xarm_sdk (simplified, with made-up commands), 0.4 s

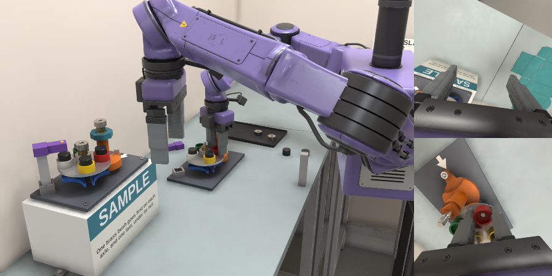R 456 -152 80, 0 0 -100, -82 57 0, 33. L 450 351 324, 0 0 -100, 0 100 0, 94. Base. Camera 239 1045 653, 18 -90 -41, -98 -20 -1
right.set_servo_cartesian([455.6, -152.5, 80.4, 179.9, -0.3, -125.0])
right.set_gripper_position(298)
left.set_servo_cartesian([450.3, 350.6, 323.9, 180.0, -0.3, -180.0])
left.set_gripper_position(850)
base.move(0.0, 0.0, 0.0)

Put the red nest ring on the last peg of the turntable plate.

right.set_servo_cartesian([454.9, -152.8, 78.2, 180.0, -0.3, -125.0])
right.set_gripper_position(433)
left.set_servo_cartesian([450.3, 350.5, 323.9, 179.9, -0.3, -180.0])
